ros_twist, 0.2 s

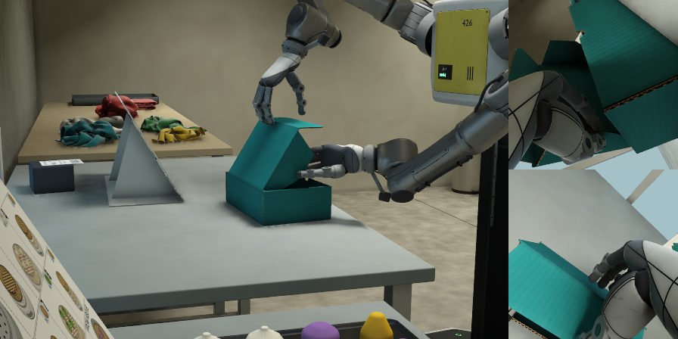R 616 -19 1017, -22 0 -97, 97 2 -22, 74, tips 11 6 134, 25 96 136, 7 96 135, -11 98 131. L 633 104 894, 99 8 -15, -9 99 -10, 2, tips 17 -42 133, 23 -60 134, 6 -61 134, -12 -61 132. Base. Camera 1295 1507 1182, -36 -92 -18, -93 36 0

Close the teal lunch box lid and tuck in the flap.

right_twist: {linear: {x: 0.020, y: 0.060, z: -0.067}, angular: {x: -0.03, y: 0.21, z: -0.15}}
right_gripper: {position: 0.076}
right_thumb: {thumb_x: 0.000, thumb_y: 0.000, thumb_z: 0.000}
right_index: {index_x: 0.000, index_y: 0.000, index_z: 0.000}
right_middle: {middle_x: 0.000, middle_y: 0.000, middle_z: 0.000}
right_ring: {ring_x: 0.000, ring_y: -0.005, ring_z: 0.000}
left_twist: {linear: {x: -0.136, y: -0.005, z: 0.020}, angular: {x: 0.00, y: 0.00, z: 0.00}}
left_gripper: {position: 0.010}
left_thumb: {thumb_x: -0.006, thumb_y: 0.028, thumb_z: 0.001}
left_index: {index_x: 0.000, index_y: -0.018, index_z: 0.001}
left_middle: {middle_x: 0.000, middle_y: -0.018, middle_z: 0.001}
left_ring: {ring_x: 0.000, ring_y: -0.026, ring_z: -0.002}
cmd_vel: {linear: {x: 0.000, y: 0.000}, angular: {z: 0.00}}
